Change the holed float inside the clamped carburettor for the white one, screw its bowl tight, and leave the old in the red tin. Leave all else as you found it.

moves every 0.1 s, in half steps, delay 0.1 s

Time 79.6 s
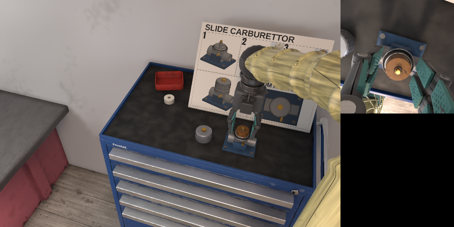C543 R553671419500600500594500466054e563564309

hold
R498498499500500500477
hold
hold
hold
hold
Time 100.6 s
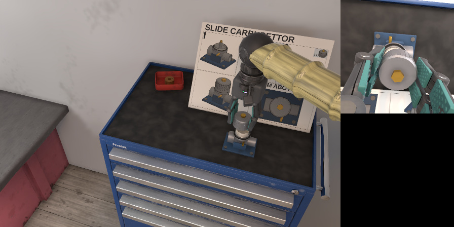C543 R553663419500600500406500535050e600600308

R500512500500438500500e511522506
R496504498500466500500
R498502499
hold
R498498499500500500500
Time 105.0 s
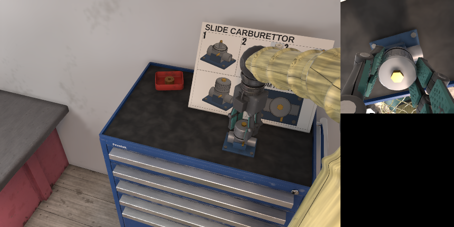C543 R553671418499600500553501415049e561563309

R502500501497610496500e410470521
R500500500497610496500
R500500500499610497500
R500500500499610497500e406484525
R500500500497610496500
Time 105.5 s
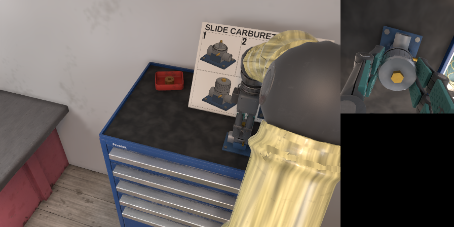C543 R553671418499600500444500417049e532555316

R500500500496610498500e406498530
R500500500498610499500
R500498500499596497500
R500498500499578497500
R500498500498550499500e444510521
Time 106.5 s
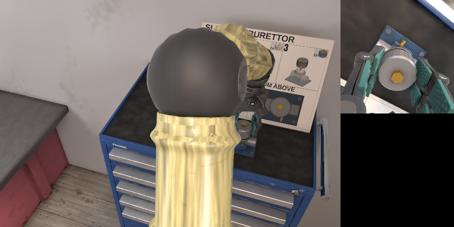C543 R553671418500600500400500504054e506556324

hold
R500502500
R500502500500480500500
R500500500500452500500
R501498498500424500500
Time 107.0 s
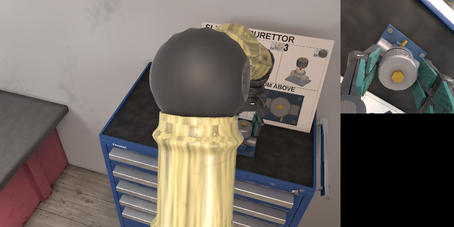C543 R553671419500600500400500493060e507556324

R501500498499402502500e584492474
R498500499499392502500
R500500500500390500500e593500472
R497498501500390500500
R498498499500390500500
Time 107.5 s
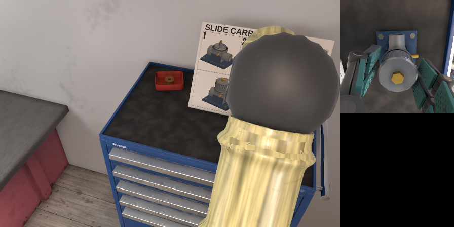C543 R553671418500600500448500415060e528554317

R500500500499390502500e593518476
R500500500499390502500
R500500500501392503500
R498500499501390503500e588532483
R498500499500390500500e587538484
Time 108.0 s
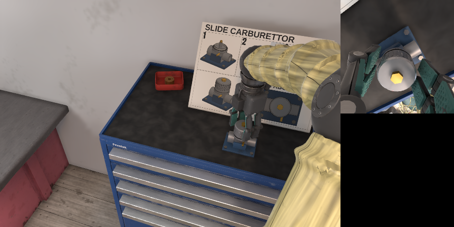C543 R553671418500600500548500412060e551559311

R500500500500392500500
R499500502499390502500
R497500501499390502500e572546492
R498500499500390500500
R501500498501390503500
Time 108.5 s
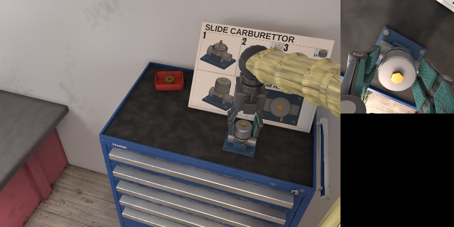C543 R553671419500600500600500497060e573570308

R498500499501390503500e558548496
R497500501500390500500
R498502499500390500500e545546501
R498500499499390502500
R500500500499390502500e540546501
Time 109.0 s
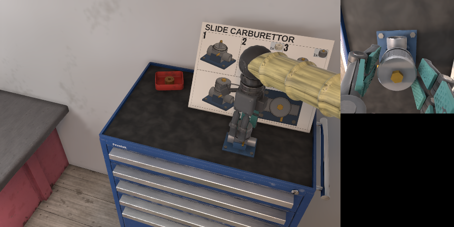C543 R553671418500600500553500585060e587582307

R499500502502390501500
R498500499502392501500
R498498499499394502500e528538503
R498498499499396502500
R499502502500394500500
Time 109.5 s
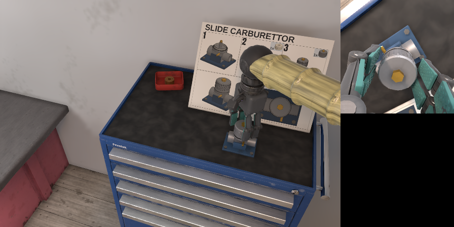C543 R553670419500600500455500589060e596593308

R498500499500394500500e521534504
R496500498500396500500
R498500499501402503500
R500500500499418502500
R500498500500442500500e510520503
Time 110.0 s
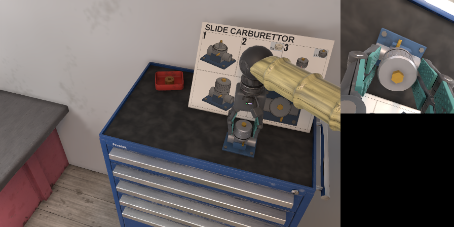C543 R553671418500600500401500515060e601602309

R497498501500472500500
hold
hold
R498498499500502500460
R498500499500500500460
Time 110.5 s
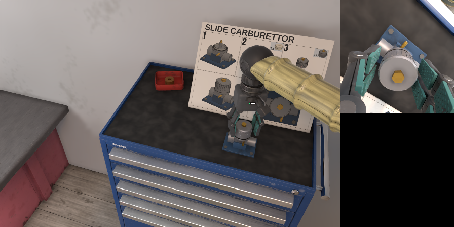C543 R553671419500600500400500496060e602604309

R498500499500500500460
R500500500500500500490
R500500500500514500490
R500500500500540500490
R500500500501566498500
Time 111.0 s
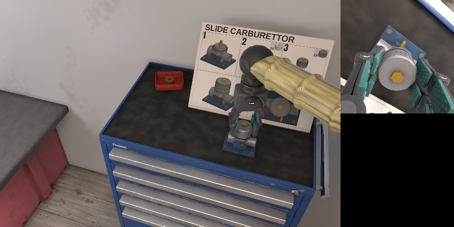C543 R553671419500600500400500509050e602603309

R500500500501590498500e488476498
R500500500499602497500
R500502500499604497500e481470497
R500502500499604497500
R500502500499604497500e476466499
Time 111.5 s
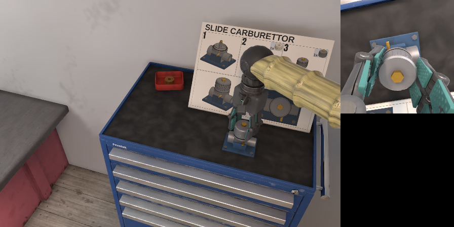C543 R553671419499600500439499579050e599597308

R500502500499606497500
R500502500496610498500e470462500
R500502500496610498500
R500502500496610498500e462458503
R500502500496610498500
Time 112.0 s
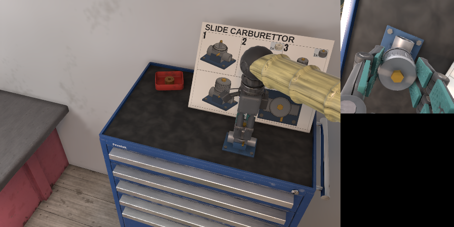C543 R553671418499600501536499593050e592587307

R500502500496610498500e457458505
R500502500496612498500
R500502500498612499500e450456505
R500502500498610499500
R500500500498610499500
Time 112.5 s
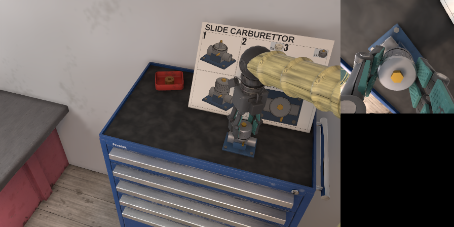C543 R553671419500600500599500516050e580575307

R500500500498610499500e435456507
R500500500498610499500
R501500498499610497500e426460511
R500500500499612497500
R500500500499612497500
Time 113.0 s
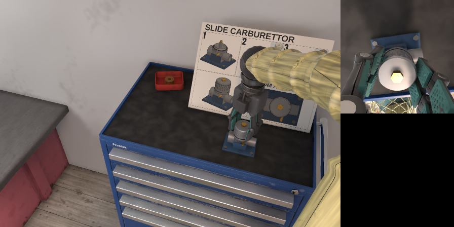C543 R553671418499600500555501416050e558562310

R500500500497610496500e413468520
R500500500496610498500
R500500500498610499500
R500500500497610496500e403482526
R500500500497610496500
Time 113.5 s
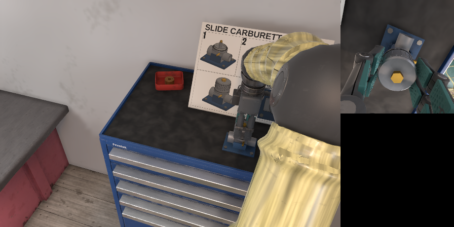C543 R553671418499600500455500411050e535555315

R500500500498610499500
R500500500498610499500e406500530
R500500500496606498500
R500500500498590499500
R500500500498568499500e445508519
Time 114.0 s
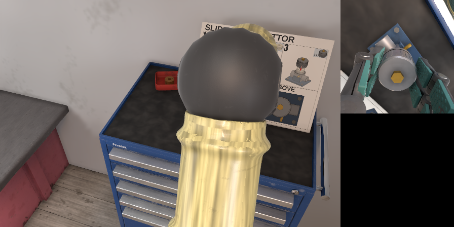C543 R553671418500600500402500480050e515555321

R500500500498536499500
hold
R500500500501502498500
hold
hold
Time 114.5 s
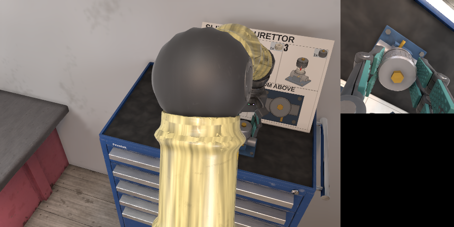C543 R553671418500600500400500505050e507556324

R500500500500498500511
hold
hold
hold
R498498499498494499500
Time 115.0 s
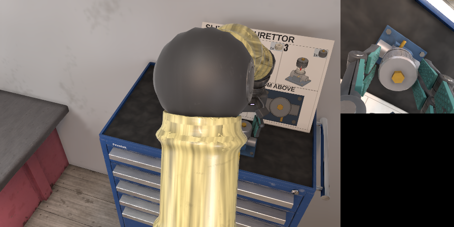C543 R553671418500600500400500504061e508556324

R500500500500470500500
R500500500500440500500
R501500498500414500500e572492474
R500498500500398500500
R500498500502390501500
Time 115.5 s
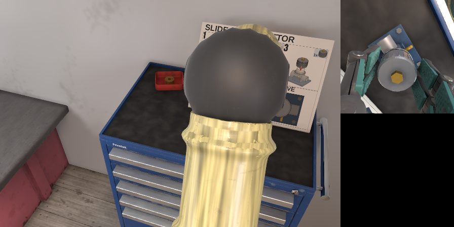C543 R553672418500600499411500455061e517555321

R500498500502388501500e596504471
R498500499499390502500
R500502500499390502500e592516478
R500502500500390500500
R498500499500392500500e590526479
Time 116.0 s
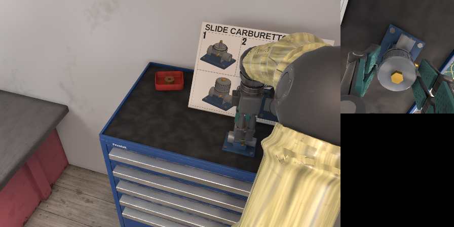C543 R553671418500600500506500400061e546557313

R498498499499392502500
R500500500499390502500
R499500502501390503500e579538487
R497500501501390503500
R500500500500390500500e573544490
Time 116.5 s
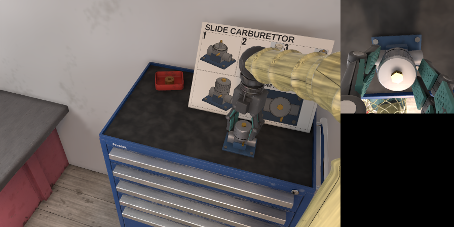C543 R553671419500600500584500445061e564565309

R500500500500390500500
R500500500499390502500
R498500499499390502500e558548496
R498500499502390501500
R500500500502390501500e548548498
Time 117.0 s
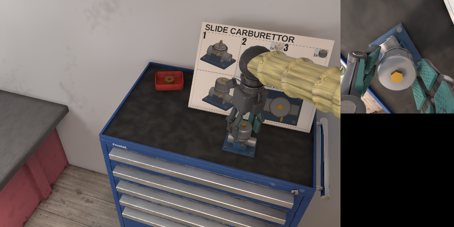C543 R553671418500600500589500545061e581577308

R497500501499390502500
R498500499499390502500
R498500499500390500500e538542501
R498500499500390500500
R499500502499394502500
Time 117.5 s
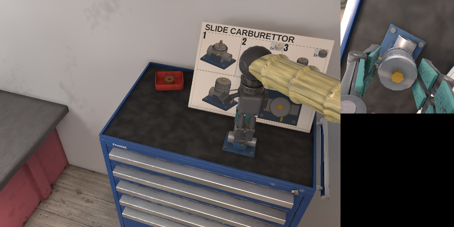C543 R553671418500600500506500600061e593589308

R497500501501394503500e526538502
R498500499502394501500
R501498498500394500500e521536502
R498500499500394500500
R497500501499396502500
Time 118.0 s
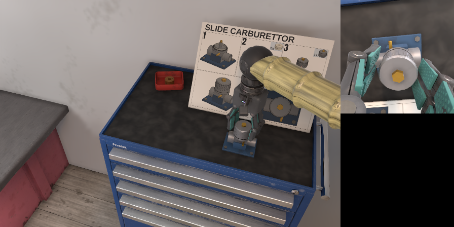C543 R553671418500600500419500559061e599599308

R498500499499408502500e513526505
R498498499500426500500
R499500502500454500500
R497498501500482500500
hold
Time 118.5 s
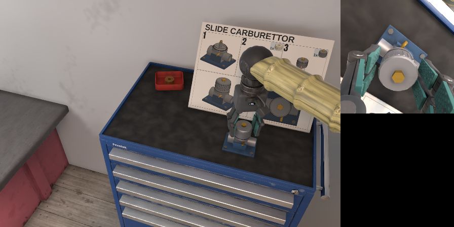C543 R553671419500600500400500496061e602604309

R498498499500500500460
R500500500500502500460
R500500500500502500460
R500500500500500500490
R500500500500502500490
